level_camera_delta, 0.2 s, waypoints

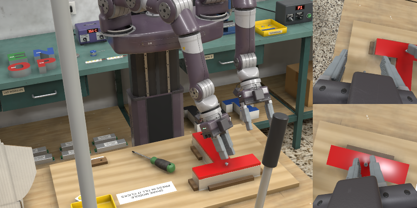R 182 874 1315, 33 87 -37, -74 0 -67, 23. L 308 831 1418, 17 82 -54, -95 0 -30, 74. Base. Camera 1854, -2 46 89, 100 5 0

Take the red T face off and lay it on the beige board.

R501516501500500501500 L500500500
